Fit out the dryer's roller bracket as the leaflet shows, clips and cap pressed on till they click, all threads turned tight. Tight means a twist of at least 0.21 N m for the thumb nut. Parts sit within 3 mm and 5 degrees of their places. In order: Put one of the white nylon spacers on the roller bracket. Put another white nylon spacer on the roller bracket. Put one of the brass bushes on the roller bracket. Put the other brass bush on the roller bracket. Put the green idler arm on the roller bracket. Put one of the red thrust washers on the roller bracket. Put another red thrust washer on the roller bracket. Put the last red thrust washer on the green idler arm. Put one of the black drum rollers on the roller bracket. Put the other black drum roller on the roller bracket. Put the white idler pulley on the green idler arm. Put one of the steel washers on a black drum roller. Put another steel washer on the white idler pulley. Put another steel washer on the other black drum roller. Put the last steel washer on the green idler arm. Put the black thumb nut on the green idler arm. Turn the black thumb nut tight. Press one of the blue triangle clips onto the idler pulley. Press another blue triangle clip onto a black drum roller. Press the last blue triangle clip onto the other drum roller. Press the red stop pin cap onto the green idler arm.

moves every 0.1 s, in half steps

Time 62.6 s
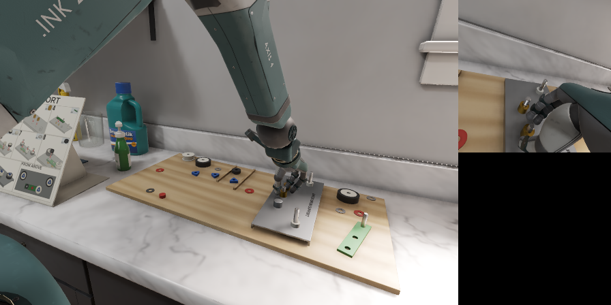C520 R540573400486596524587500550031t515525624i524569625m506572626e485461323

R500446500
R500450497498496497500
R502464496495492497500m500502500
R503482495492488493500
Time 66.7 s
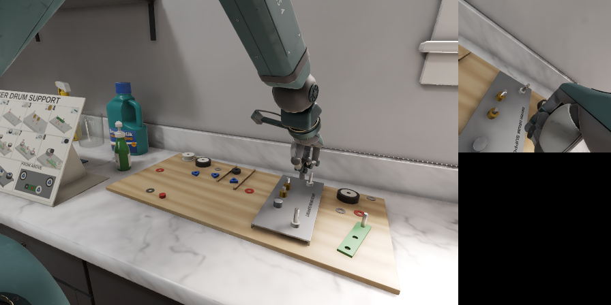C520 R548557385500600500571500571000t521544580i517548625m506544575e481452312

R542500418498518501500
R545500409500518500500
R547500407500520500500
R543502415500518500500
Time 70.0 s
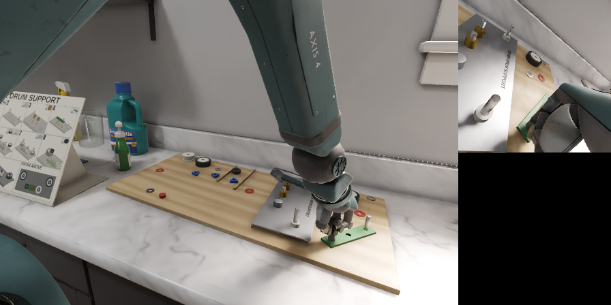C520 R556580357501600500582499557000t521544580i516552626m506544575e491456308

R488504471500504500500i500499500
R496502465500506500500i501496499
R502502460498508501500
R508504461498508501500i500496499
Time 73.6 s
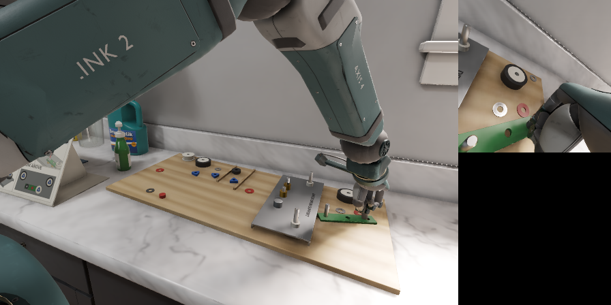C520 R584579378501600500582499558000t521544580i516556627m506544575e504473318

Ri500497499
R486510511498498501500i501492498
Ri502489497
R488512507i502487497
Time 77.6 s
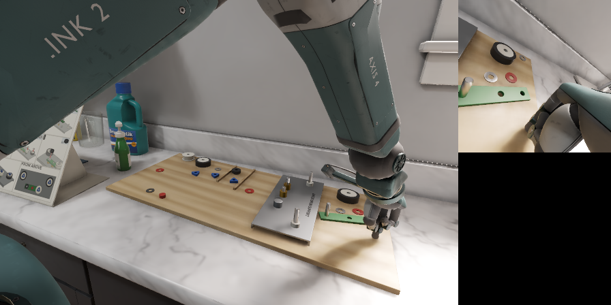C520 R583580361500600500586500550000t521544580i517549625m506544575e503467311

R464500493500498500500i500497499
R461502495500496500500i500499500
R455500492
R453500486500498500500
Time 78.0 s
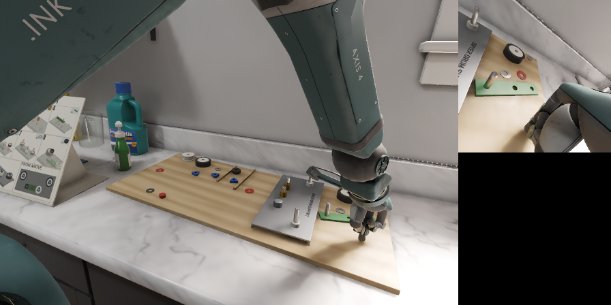C520 R575580360500600500585500552000t521544580i517547624m506544575e499463310

R454500480
R454500477
R459500477
R466500476
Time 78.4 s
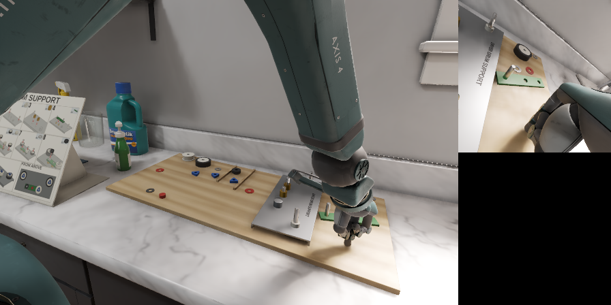C520 R565580355500600501585499553000t521544580i517548625m506544575e495458307

R473502473
R484500470498504501500
R494500467498506501500
R504500466500506500500
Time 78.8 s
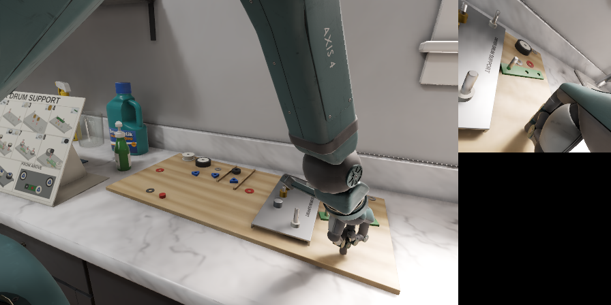C520 R560580348500600500586500551000t521544580i517548625m506544575e493455305

R515500468500508500500
R523500474500508500500
R529500482500506500500
R534500491500504500500
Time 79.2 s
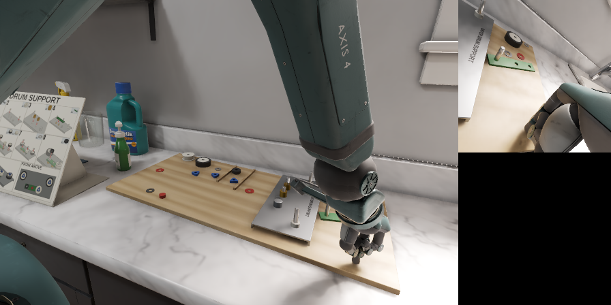C520 R564580343500600500589500546000t521544580i517548624m506544575e495456302

R543500499500504500500
R549502507
R550500514
R546500520
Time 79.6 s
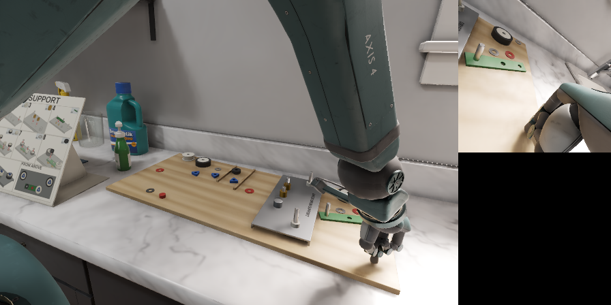C520 R572580344500600500590500544000t521544580i517547624m506544575e499460303

R537500524
R527500527500498500500
R518500532500496500500
R514500537500494500500
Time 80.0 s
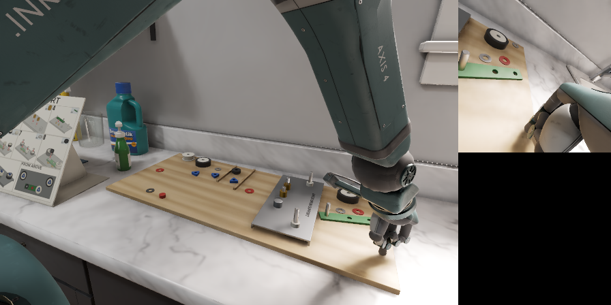C520 R580580350500600500589500546000t521544580i517547624m506544575e502463306

R516500543500494500500
R520500548502494499500
R524500547502494499500
R525500544500496500500
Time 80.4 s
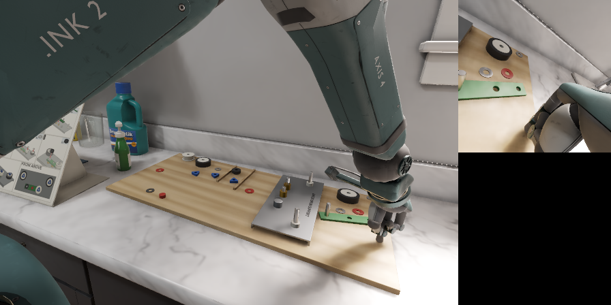C520 R584580360500600500587500549000t521544580i517547624m506544575e505468310

R523500543500496500500
R521500540502496499500
R511500537502496499500
R502500534500496500500
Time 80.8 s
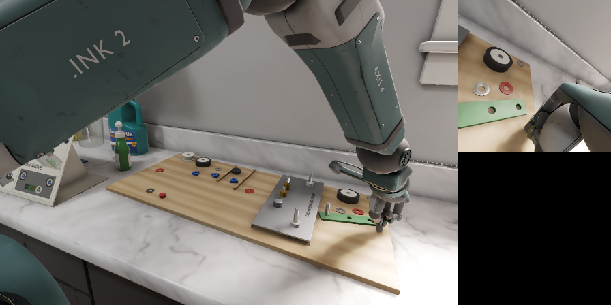C520 R589580368500600500585500552000t521544580i517547624m506544575e507473314

R491500530500494500500
R484500528500494500500
R477500526500494500500
R473500527502494499500
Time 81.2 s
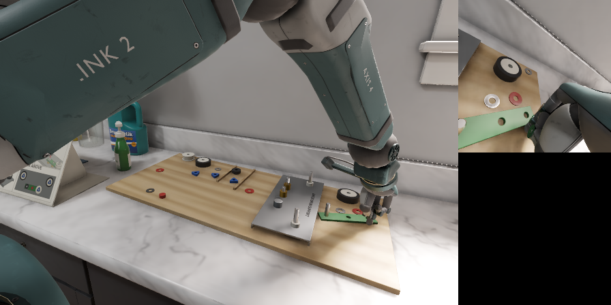C520 R586580374500600500583500555000t521544580i517547624m506544575e506474317

R478500520
R487500516500496500500
hold
hold
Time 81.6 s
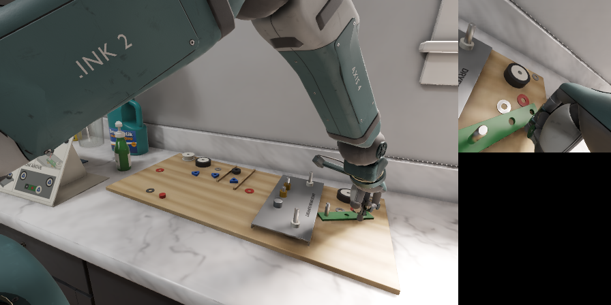C520 R583580378500600500582500558000t521544580i517547624m506544575e504473318

R497500502
R498500501
R502500499
R502498499
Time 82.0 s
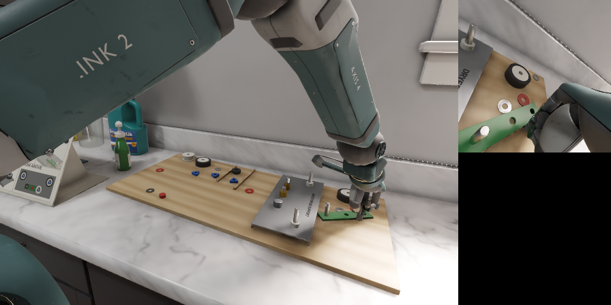C520 R582580378500600500582500558000t521544580i517547624m506544575e504473318

R500490500
R500478500
R500462500
R500450500
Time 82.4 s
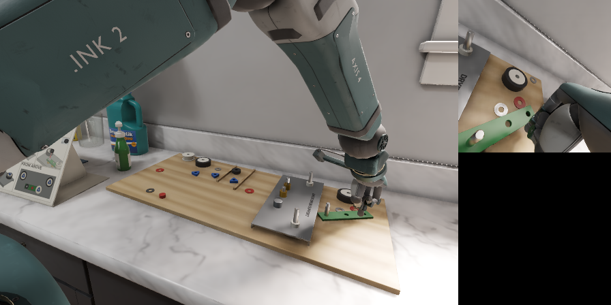C520 R582576378500600500582500558000t521544580i517548624m506544575e503471317

R505448503
R513458510
R523476520
R528494526
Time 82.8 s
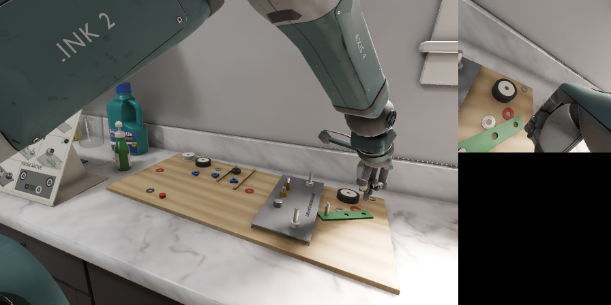C520 R585567380500600500582500558000t521544580i517548624m506544575e502469316

R524506524
R516516518
R508522507
R503522500
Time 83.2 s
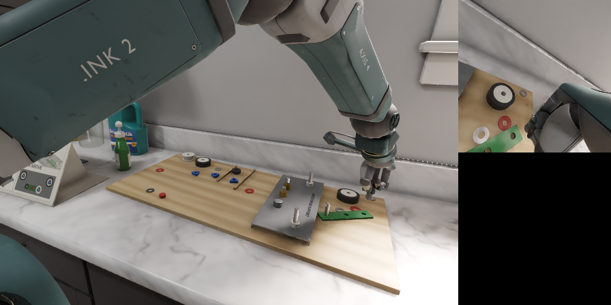C520 R589570384500600500581500558000t521544580i517548624m506544575e505474319

R500514500
R500504500
hold
hold
R498512501
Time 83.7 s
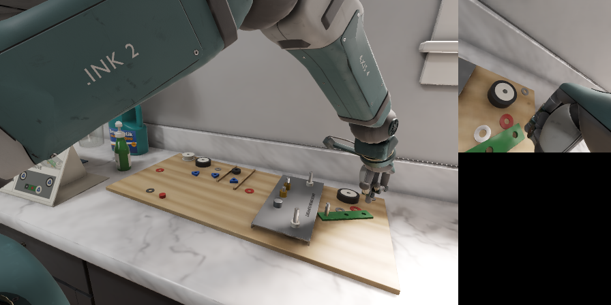C520 R589571384500600500581500558000t521544580i517548624m506544575e505475319

R498526501
R500534503
R500536500
R500528500
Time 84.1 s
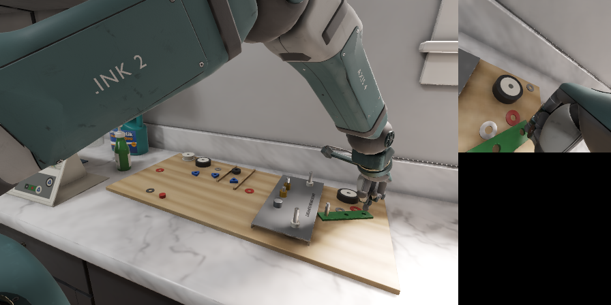C520 R589578384500600500581500558000t521544580i517548624m506544575e507478320

R500518500
R498510501
R500508500i500501500
R501502494
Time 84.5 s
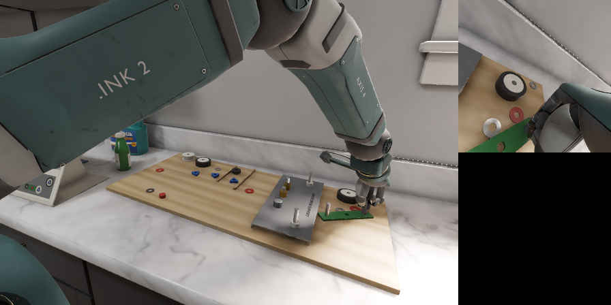C520 R589580384500600500581500558000t521544580i518546624m506544575e507480321

R500500487i500503501
R502500473500504500500i499504502
R504502463500506500500i499504502
R506502462500506500500i499501500
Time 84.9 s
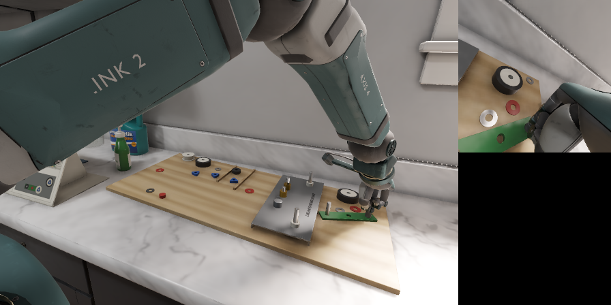C520 R589580381500600500582499557000t521544580i517548625m506543575e507478319

R508502461498506501500
R500504462i500499500
R490502462500504500500i500501501
R478502456500504500500i500499500
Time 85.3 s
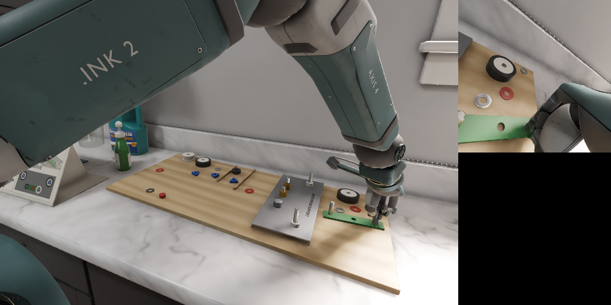C520 R589580372500600500585499553000t521544580i517549625m506543575e507474316

R470504452498504501500i500499500
R463504456
R458504459
R457504462500502500500i500499500
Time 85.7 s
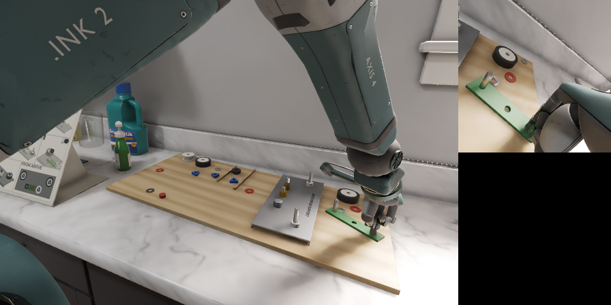C520 R582580363500600500586500552000t521544580i517549625m506544575e503467311

R462504461
R466504466498502501500
R468502472i500497499
R467502480
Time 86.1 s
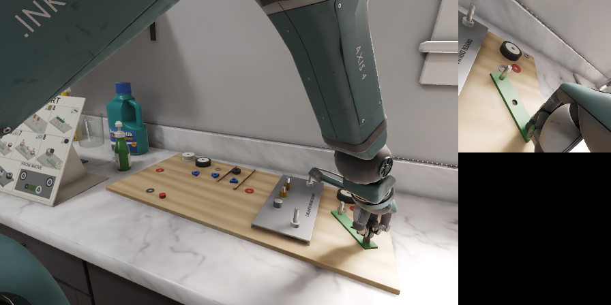C520 R574580356501600500586499551000t521544580i517550625m506544575e500462308

R464502490498498501500i501496499
R456504499498496501500i501495498
R448504508498494501500i501494498
R446502512500492500500
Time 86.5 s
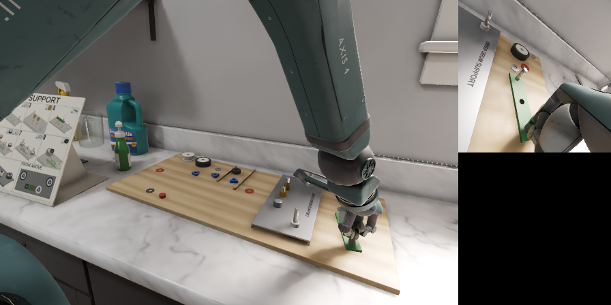C520 R566580356500600500585500553000t521544580i517547624m506544575e496459308

R448502515500492500500
R456502509
R463502501500496503500
R470502491
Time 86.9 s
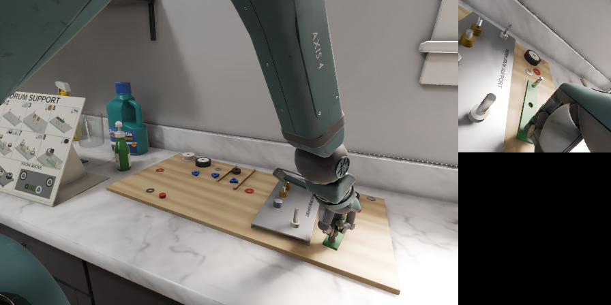C520 R557580357500600500583500556000t521544580i518546624m506544575e492456308

R478502482500500500500
R489502473500504500500i499500500
R499502470500506500500i500501500
R511502466498508501500
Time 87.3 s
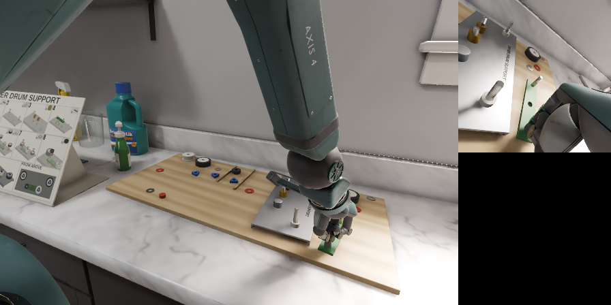C520 R554580352500600501584499555000t521544580i517546624m506544575e490454306

R520502461498508501500
R532502457500510500500
R539502456500512500500
R542502462500512500500
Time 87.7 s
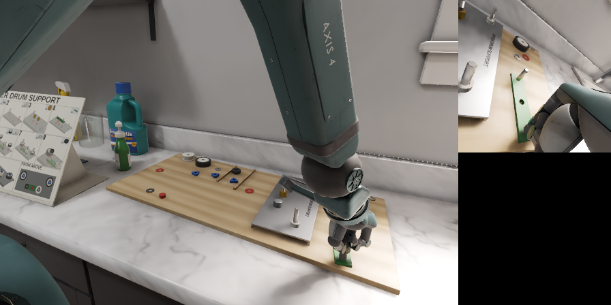C520 R560580344500600500588500548000t521544580i518544623m506544575e493455303

R539502472500508500500i499503501
R538502483500506500500
R538502490500504500500
R540502499i499505502
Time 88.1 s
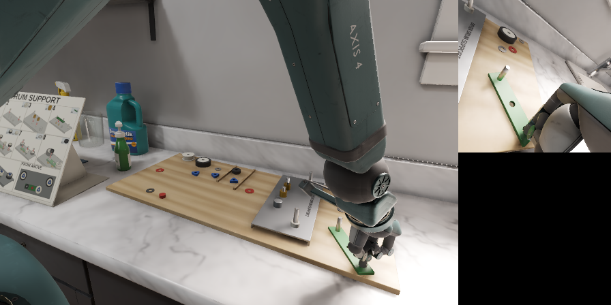C520 R566580341500600500590500544000t521544580i518543623m506544575e496456302

R540502509i499506502
R536500517i498507502
R531500524i498508502
R528502532502496499500
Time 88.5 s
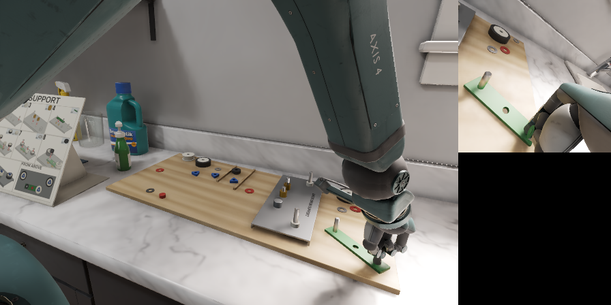C520 R574580343499600500590501543000t521544580i518545623m506544575e499460303

R525502539
R530502545500496500500i498508502
R534502550500494500500
R529502553500494500500
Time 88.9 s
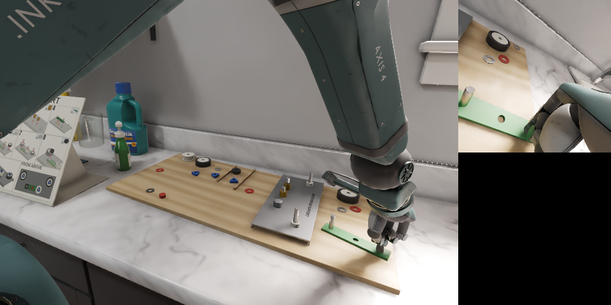C520 R579580351500600500589500546000t521544580i518545624m506544575e503464307

R521502555500494500500i498509503
R516502553502494499500
R517502548502494499500i498509503
R513502543500494500500
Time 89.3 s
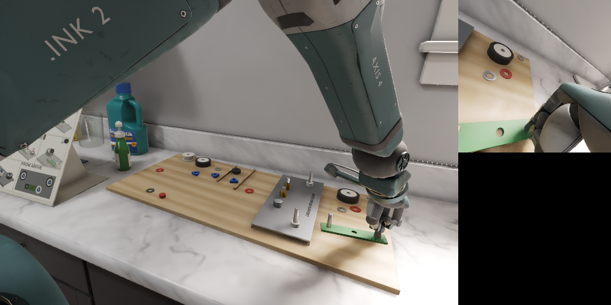C520 R584580363500600500586500550000t521544580i517548624m506544575e505469311

R508504539500494500500
R499504541502494499500i498506502
R491504543502494499500i499505501
R485504542500492500500i499506502
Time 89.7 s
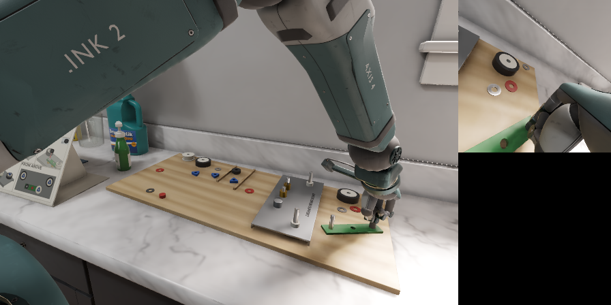C520 R585580371500600500584500554000t521544580i517551626m506543575e505472315

R480504539500492500500i499504501
R481502530
R486502521500496500500i499502500
R491504512i499502500
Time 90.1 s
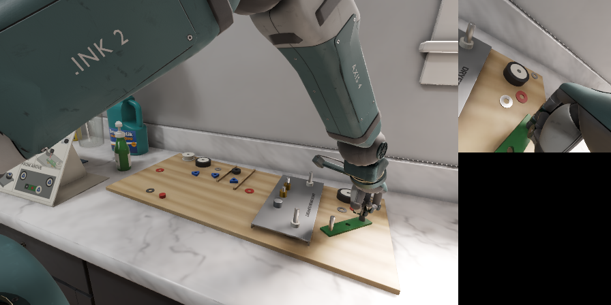C520 R582580376500600500582500558000t521544580i516553626m506543575e504472317

R495504504i499500500
Ri499500500
Ri500499500
R498504501
R503504498500502500500
